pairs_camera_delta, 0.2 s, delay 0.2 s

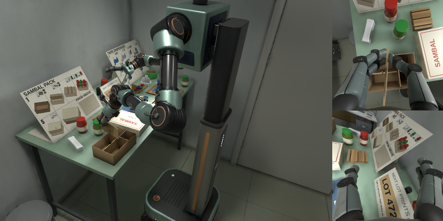R -340 -212 1529, -74 58 -35, -67 -70 24, 126, tips 0 -75 146, 12 74 147, -12 74 147. L -304 57 1158, -48 57 67, 59 -36 72, 0, tips 0 7 145, 12 -8 146, -12 -7 146. Base. Camera 847, 6 -84 -54

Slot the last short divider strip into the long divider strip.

R: position x=+0 y=+0 z=+0 rotation rx=+0.0 ry=+0.0 rz=+0.1 | L: position x=+3 y=+30 z=-21 rotation rx=+0.2 ry=-8.8 rz=-5.7 thumb thumb_x=+0 thumb_y=-21 thumb_z=-13 index index_x=+0 index_y=+17 index_z=-8 middle middle_x=+0 middle_y=+17 middle_z=-9 | base forward=+0 left=+0 turn_left=+0.0
